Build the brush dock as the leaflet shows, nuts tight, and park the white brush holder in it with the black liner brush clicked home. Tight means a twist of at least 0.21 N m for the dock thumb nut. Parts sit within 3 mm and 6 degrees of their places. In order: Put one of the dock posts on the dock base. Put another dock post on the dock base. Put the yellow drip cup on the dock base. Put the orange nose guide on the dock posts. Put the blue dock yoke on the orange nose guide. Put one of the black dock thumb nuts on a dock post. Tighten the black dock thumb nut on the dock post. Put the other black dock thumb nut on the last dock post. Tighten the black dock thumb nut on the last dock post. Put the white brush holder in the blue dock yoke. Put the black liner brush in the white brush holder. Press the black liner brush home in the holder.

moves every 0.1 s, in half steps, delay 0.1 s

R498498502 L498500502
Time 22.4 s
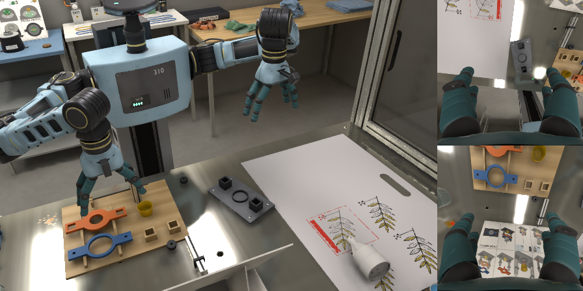C534 R433634395500600500587500549112t519434631i519566631m481566631r481434631e368611421 L529614455500600500413500451111t519566631i519434631m481434631r481566631e544593523

B499504500
B496514500
B491528500
B487542500
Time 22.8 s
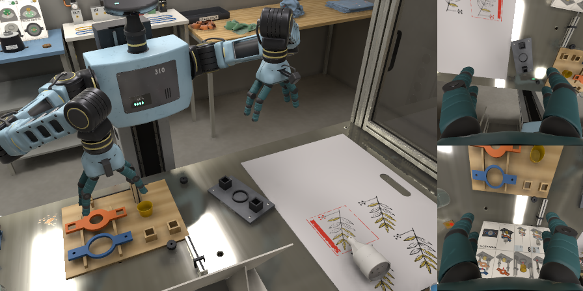C534 R434634397501600501587499549112t519434631i519566631m481566631r481434631e370611423 L530614457500600501413501451111t519566631i519434631m481434631r481566631e545593524

B484552500
R507496510 B482558500
B482559500
L496498498 B482557500
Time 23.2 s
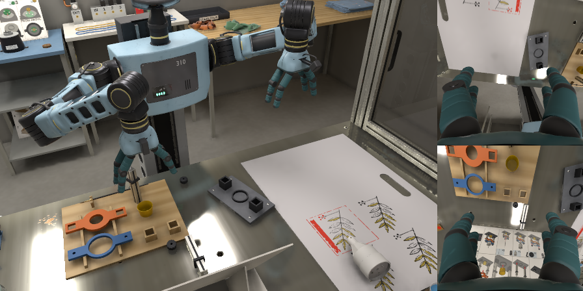C534 R452634415500600500587500550112t519434631i519566631m481566631r481434631e384611438 L548614475500600500413500451111t519566631i519434631m481434631r481566631e560593540

B484551500
B487542500
B491530500
B495516500
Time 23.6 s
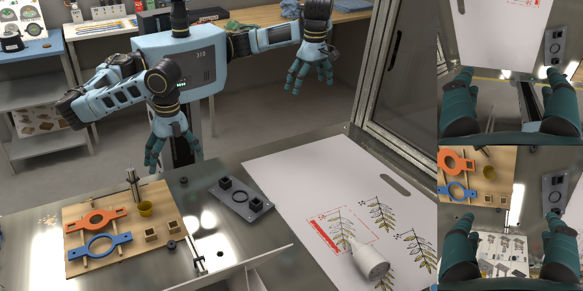C534 R467633432500600500587500549112t519434631i519566631m481566631r481434631e402611457 L563614492499600500413499451111t519566631i519434631m481434631r481566631e577593558

hold
hold
hold
hold
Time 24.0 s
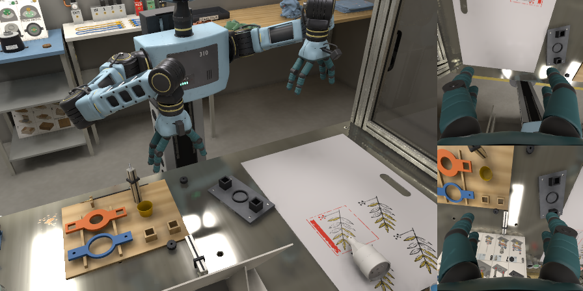C534 R466634431500600500587500549112t519434631i519566631m481566631r481434631e402611458 L563614491500600500413500451111t519566631i519434631m481434631r481566631e578593559

hold
hold
hold
hold
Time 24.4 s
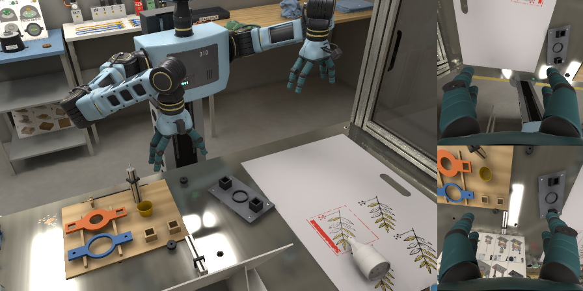C534 R467634432500600500587500549112t519434631i519566631m481566631r481434631e402611458 L563614492500600500413500451111t519566631i519434631m481434631r481566631e578593559

R477510516500486500500t500508500i500492500m500492500r500508500e472498506
R454520531500470500500t500512500i500488500m500488500r500512500e437490516
R431530547500448500500t500511500i500489500m500489500r500511500e410484526
R418536556500432500500t500511499i500489499m500489499r500511499e396484537
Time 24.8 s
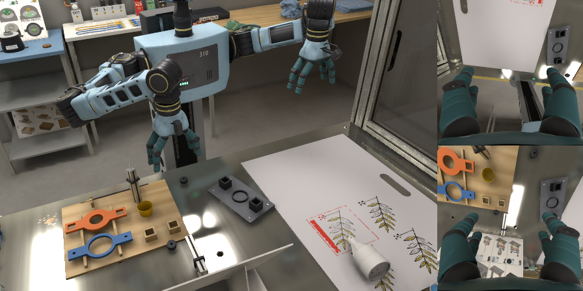C534 R462637435500600499580500560095t519445631i519556632m481556632r481444632e395610460 L563614492500600500413500451111t519566631i519434631m481434631r481566631e578593559

R416538558502422500500t500511500i500489500m500489500r500511500
R416538558502416500500t500511500i500489500m500489500r500511500
R420538555502414500500t500512500i500488500m500488500r500512500
R420536555502416502500t500512500i500489500m500489500r500511500
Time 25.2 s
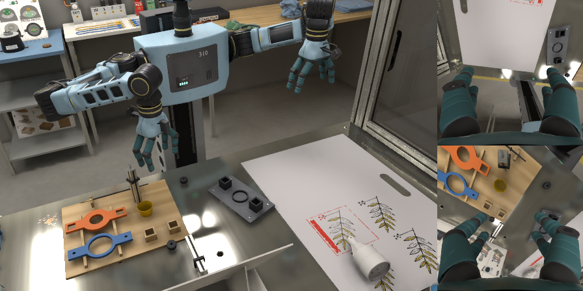C534 R449643444501600499546500589070t519458631i519544631m481544631r481456631e379610467 L563614492500600500413500451111t519566631i519434631m481434631r481566631e578593559

R421536553502422502500t500511500i500489500m500489500r500511500
R425532551502432502500t500505500i500495500m500495500r500505500
R435530544502446502500t500503500i500495500m500495500r500505500
R448524538502462502500t500503499i500496499m500496499r500504499
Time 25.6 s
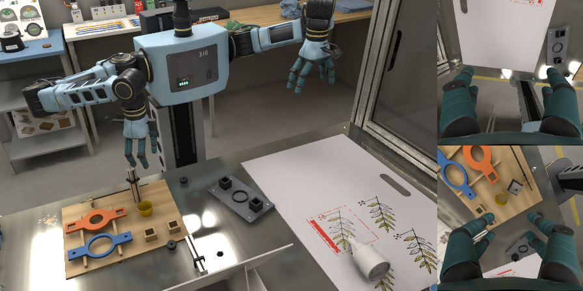C534 R438648451501600499512501599052t519467631i519535631m481535631r481465631e369611474 L563614492500600500413500451111t519566631i519434631m481434631r481566631e578593559

R466516526502478502500t500512498i500482497m500482497r500518497
Rt500505499i500493499m500493499r500507499
Rt500498500i500501500m500501500r500499500
Rt500494501
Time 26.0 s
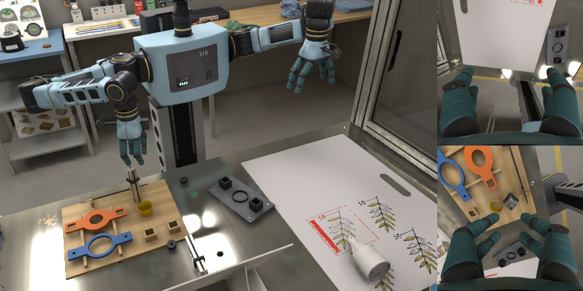C534 R433650454500600500499500600033t519475630i519525630m481525630r481475630e363612480 L563614492500600500413500451111t519566631i519434631m481434631r481566631e578593559

R500498502500500500500t500495501
hold
R498498500500514500500
R494498496500538500500
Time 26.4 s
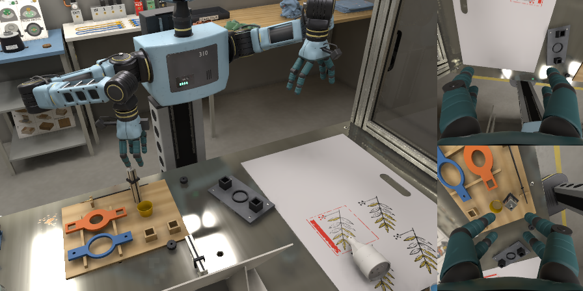C534 R432650454500600500500500600046t519469631i519531631m481531631r481469631e363612480 L563614491500600500413500451111t519566631i519434631m481434631r481566631e578593559

R491498493500560500500
R489498493498574500500
R491498493498576500500
R492498495498572500500
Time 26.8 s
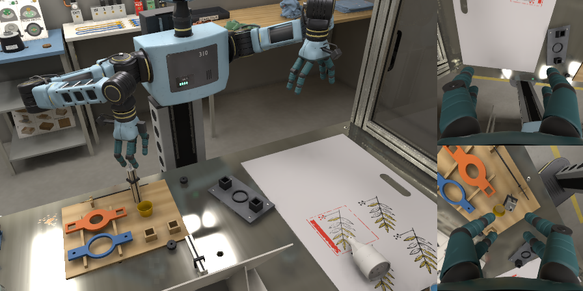C534 R431650453500600500535500594046t519469631i519531631m481531631r481469631e362612481 L563614491500600500413500451111t519566631i519434631m481434631r481566631e578593559

R492498495500562500500
R492498497500552500500
R494498496500536500500
hold
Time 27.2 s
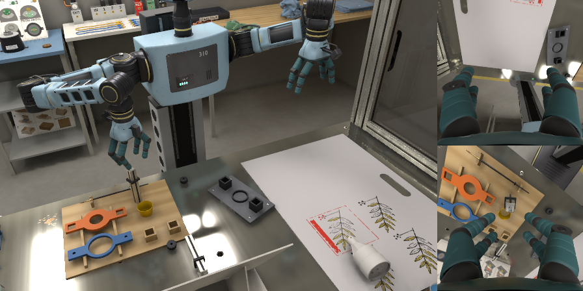C534 R430650452500600500562500578046t519469631i519531631m481531631r481469631e361612482 L563614491500600500413500451111t519566631i519434631m481434631r481566631e578593559

hold
hold
R500498502500502500500
hold
hold
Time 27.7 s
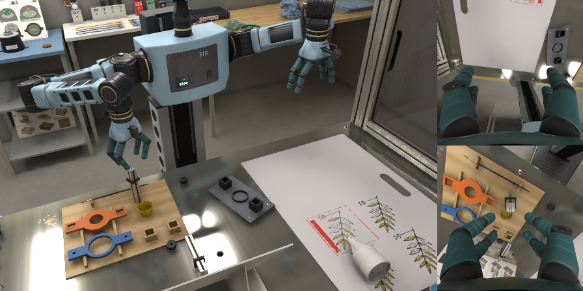C534 R430650451500600500565500576046t519469631i519531631m481531631r481469631e361612482 L563614491500600500413500451111t519566631i519434631m481434631r481566631e578593559

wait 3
R500498504
R500498506
hold
hold
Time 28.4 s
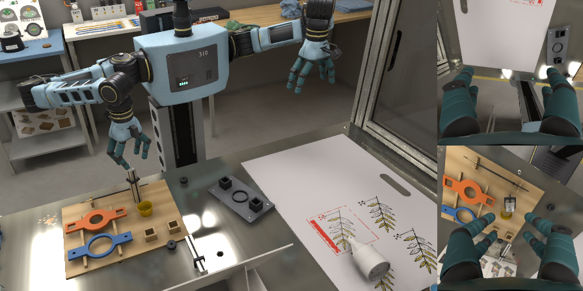C534 R430650452500600500565500576046t519469631i519531631m481531631r481469631e361612482 L563614491500600500413500451111t519566631i519434631m481434631r481566631e578593559

hold
R500524502
R500550500
R498572500500498500500
R498576502
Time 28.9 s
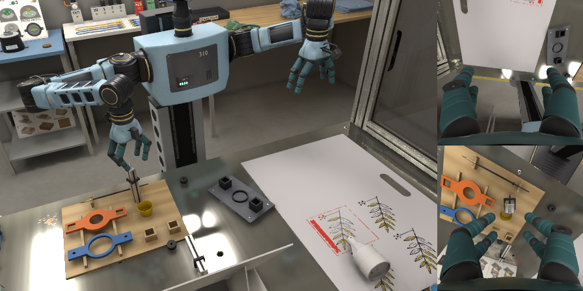C534 R430653452500600500565500576046t519469631i519531631m481531631r481469631e361612482 L563614492500600500413500451111t519566631i519434631m481434631r481566631e578593559

R498564502
R500548504
R500528502
hold
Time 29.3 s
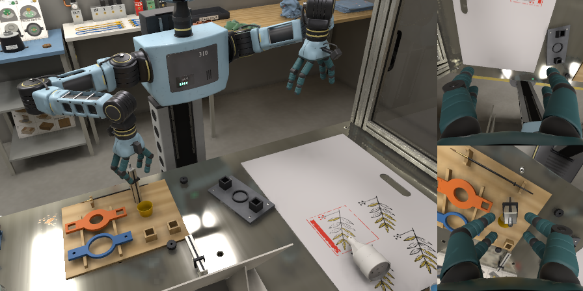C534 R430664452500600500565500576046t519469631i519531631m481531631r481469631e360613483 L563614491500600500413500451111t519566631i519434631m481434631r481566631e578593559

hold
hold
hold
Rt500512500i500489500m500489500r500511500
hold
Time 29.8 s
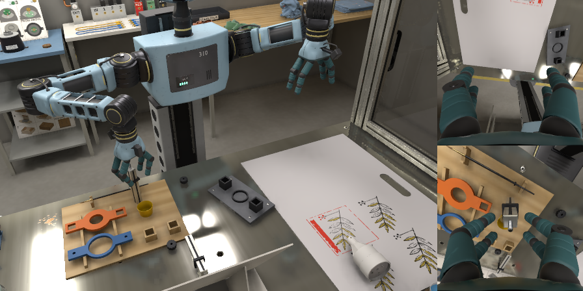C534 R430666452500600500565500576042t519471631i519530631m481530631r481471631e360613483 L563614491500600500413500451111t519566631i519434631m481434631r481566631e578593559

Rt500512500i500489500m500489500r500511500
Rt500511500i500489500m500489500r500511500
Rt500505500i500491500m500491500r500509500
Rt500505500i500496500m500496500r500504500
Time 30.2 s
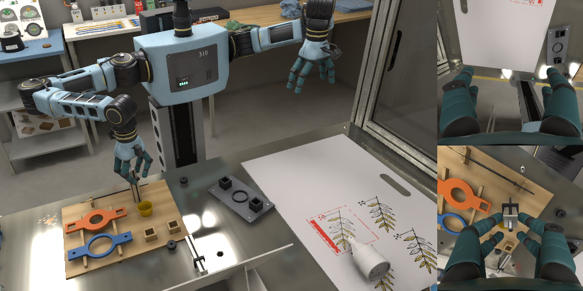C534 R430666452500600500565500576018t519484631i519518631m481517631r481483631e360613483 L563614491500600500413500451111t519566631i519434631m481434631r481566631e578593559

Rt500502499i500499499m500498500r500502500
Rt500514494i500482492m500484493r500516493
Rt500524487i500465480m500469481r500531481
Rt500528483i500458472m500464474r500536474
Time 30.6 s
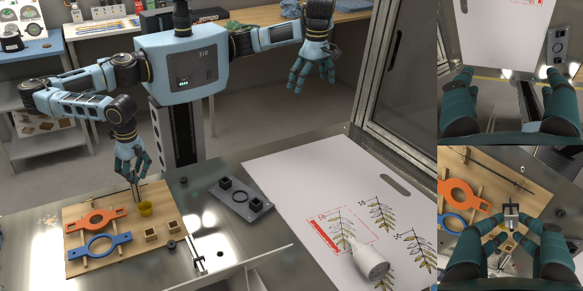C534 R430666452500600500565500576015t519486631i519517631m481508628r481492628e360613483 L563614491500600500413500451111t519566631i519434631m481434631r481566631e578593559

R500486504t500526485i500460473m500473480r500527480
R500464504t500525486
R512442505t500526486i500458472m500472480r500528480
R537426510500502500500i500458471m500472479r500528479
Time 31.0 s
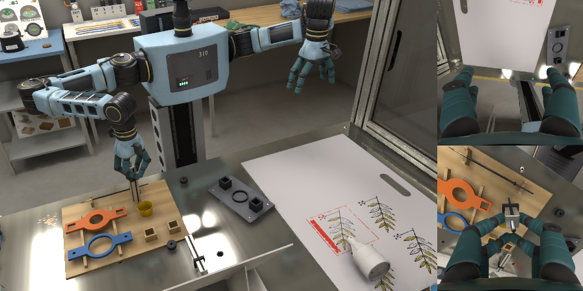C534 R430662452500600500565500576013t519488630i519517631m481505627r481495627e360613483 L563614491500600500413500451111t519566631i519434631m481434631r481566631e578593559

R573430515500504500500e554492440 Le500500500
R610450523500506500500
R638472529500508500500i500459473m500473480r500527480
R652492532500508500500
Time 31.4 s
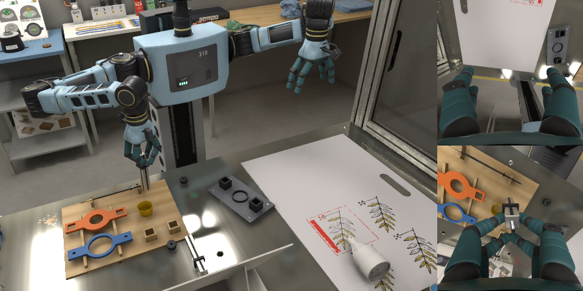C534 R444653454500600500567500574013t519488630i519517631m481505627r481495627e372612472 L563614491500600500413500451111t519566631i519434631m481434631r481566631e578593559

R659500533500510498500
R659504535500510496500
R659506535500512496500
R655506536500510496500t500525487m500473481r500527481
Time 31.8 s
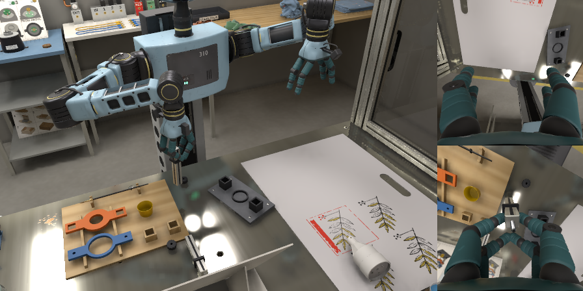C534 R470653459500600500571500570013t519488630i519517631m481505627r481495627e395613460 L563614491500600500413500451111t519566631i519434631m481434631r481566631e578593559

R644506532500510496500
R630506529500508496500e630494491
R610504525
R588502520500504498500i500460474m500474481r500526481
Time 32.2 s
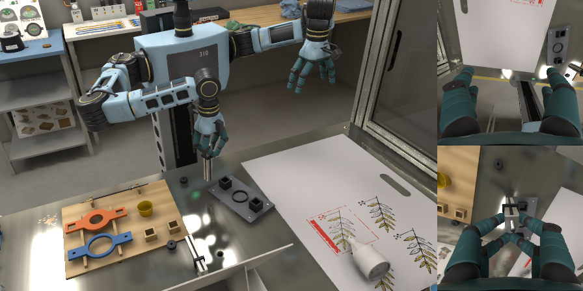C534 R492654464500600501574499567013t519487630i519516631m481505627r481495627e416612457 L563614492500600500413500451111t519566631i519434631m481434631r481566631e578593559

R561502514
hold
hold
Rt500524487i500461474m500475482r500525482
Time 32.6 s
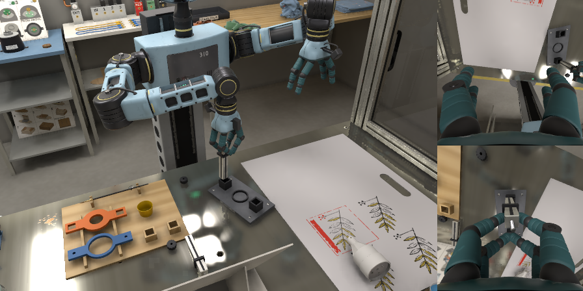C534 R500654465501600501575499566013t519487630i519517631m481505627r481495627e424612457 L563614492500600500413500451111t519566631i519434631m481434631r481566631e578593559

hold
R498498502500500498500
R498500500
R498506498504502496500
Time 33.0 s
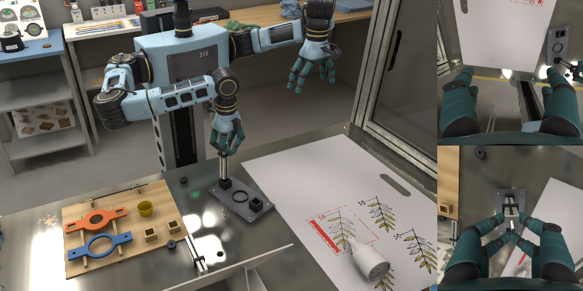C534 R500654465501600501575499566013t519487630i519516631m481505627r481495627e424612457 L563614492500600500413500451111t519566631i519434631m481434631r481566631e578593559

R496514494505502492500i500460473m500474481r500526481
R496516496
R496514498504500496500
R496510500
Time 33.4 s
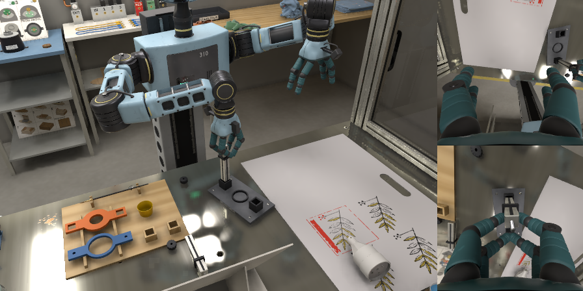C534 R499656465505600503575495566013t519487630i519516631m481505627r481495627e422613457 L563614492500600500413500451111t519566631i519434631m481434631r481566631e578593559

R498508502
R498510502
R498510502
hold
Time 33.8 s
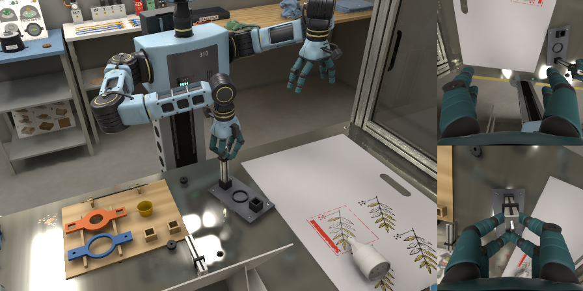C534 R499658465505600504575494566013t519487630i519516631m481505627r481495627e421615457 L563614492500600500413500451111t519566631i519434631m481434631r481566631e578593559

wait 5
R498500500
hold
hold
R496514500
R496528502
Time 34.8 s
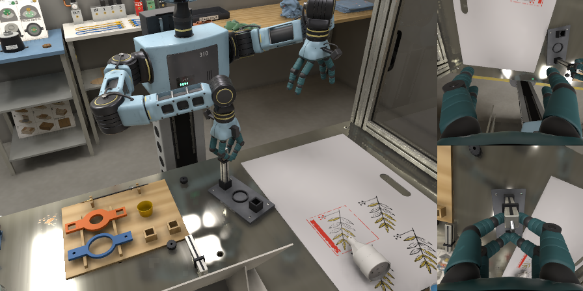C534 R499659465505600504575494566013t519487630i519516631m481505627r481495627e421615457 L563614492500600500413500451111t519566631i519434631m481434631r481566631e578593559

R496534502500500498500
R498530502
R498520502
hold
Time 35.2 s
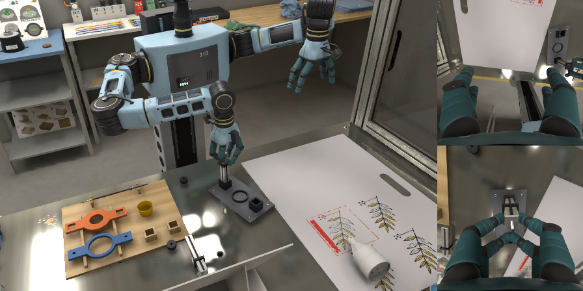C534 R499664465505600504575494566013t519487630i519516631m481505627r481495627e420617457 L563614492500600500413500451111t519566631i519434631m481434631r481566631e578593559

hold
hold
hold
Rt500518492i500467481m500479487r500521487
Rt500506497i500488495m500493496r500507496
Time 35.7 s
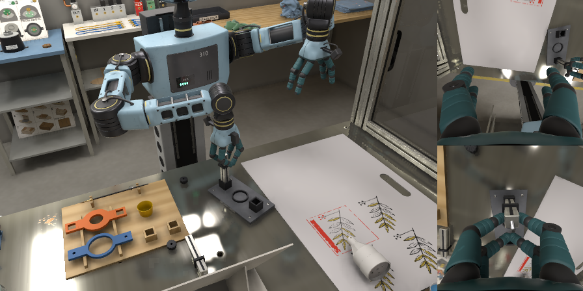C534 R499665465505600504575493566014t519487630i519517631m481505627r481495627e420617457 L563614492500600500413500451111t519566631i519434631m481434631r481566631e578593559

Rt500499500i500501500m500501500r500499500
Rt500497500i500503500m500503500r500497500
Rt500495500i500505500m500505500r500495500
Rt500483501i500516500m500519503r500481503
R498500502m500520503r500480503
Ri500508500m500518503r500482503
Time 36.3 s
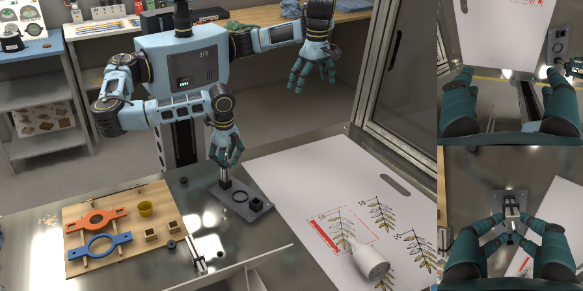C534 R499665465505600504575494566027t519480630i519523631m481512628r481488628e420618457 L563614492500600500413500451111t519566631i519434631m481434631r481566631e578593559

Rt500496500r500489501
Rm500506501
R498494500
R498470502
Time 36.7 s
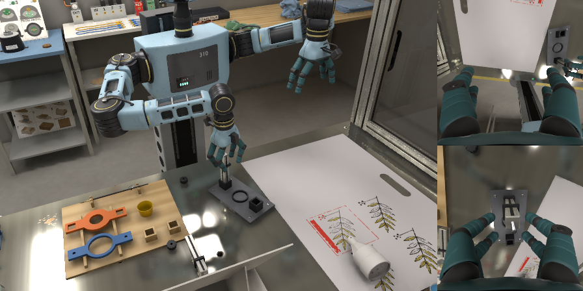C534 R499665465505600504575494566047t519469631i519532631m481529631r481470631e420618457 L563614492500600500413500451111t519566631i519434631m481434631r481566631e578593559

R498442498
R495418484496502498500
R491416462494504496500
R483446427487506493500
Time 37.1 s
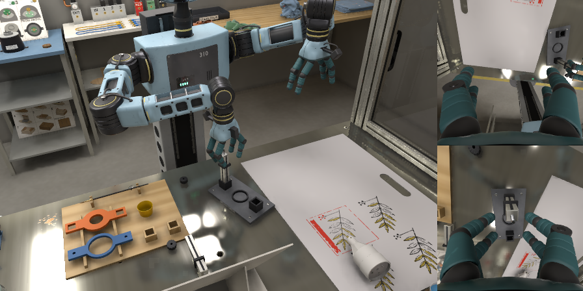C534 R499656463506600503575494565047t519469631i519532631m481530631r481470631e420613457 L563614492500600500413500451111t519566631i519434631m481434631r481566631e578593559

R475488395483510489500
R469524374477514486500
R467544366471516482500
R467554366467518480500
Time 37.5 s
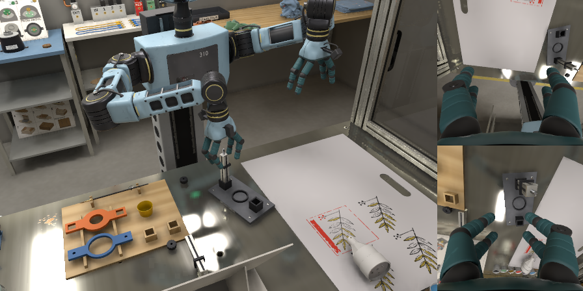C534 R496654447512599493579495562047t519469631i519532631m481531631r481470631e413613457 L563614492500600500413500451111t519566631i519434631m481434631r481566631e578593559

R467558368463520480500
R467558370463520480500
R469558368461520481500
R469558368461520483500
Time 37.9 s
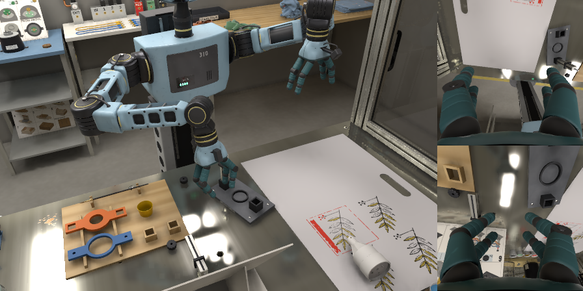C534 R492662428520595476584496555047t519469631i519531631m481531631r481470631e407617457 L563614492500600500413500451111t519566631i519434631m481434631r481566631e578593559

R469560368461520483500e480524505
R469558372463518484500
R472554380467516486500
R475548393471512490500
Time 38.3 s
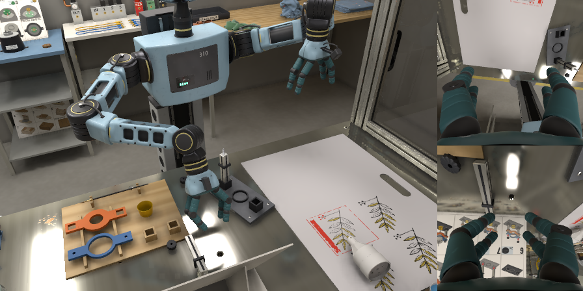C534 R487672403524585454589499545047t519469631i519531631m481531631r481470631e403622458 L563614491500600500413500451111t519566631i519434631m481434631r481566631e578593559

R478542405478510493500
R483536423482506495500
R486528441488504497500
R492518464
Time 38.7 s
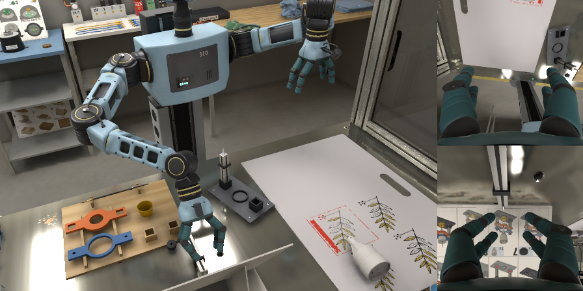C534 R484679388525578443592500540047t519469631i519531631m481531631r481470631e405625458 L563614491500600500413500451111t519566631i519434631m481434631r481566631e578593559

R495508484496502498500
hold
hold
hold
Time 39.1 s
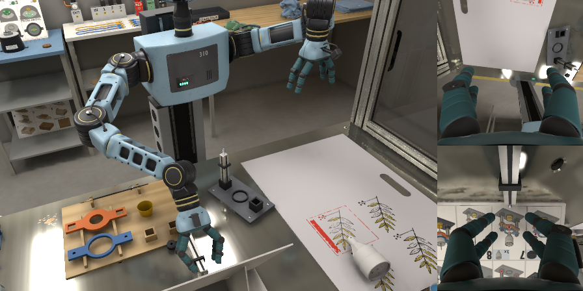C534 R483680384525577441592500539047t519469631i519531631m481531631r481470631e406626458 L563614492500600500413500451111t519566631i519434631m481434631r481566631e578593559

R500516502
R500534502
R500548502
R500550504
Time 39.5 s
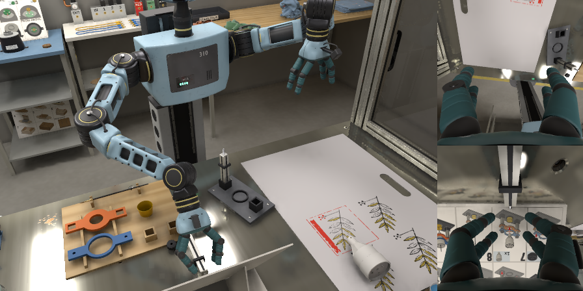C534 R483683384525577441592500539047t519469631i519531631m481531631r481470631e407628459 L563614492500600500413500451111t519566631i519434631m481434631r481566631e578593559

R498540504498500498500
R498530504
R498518502
hold
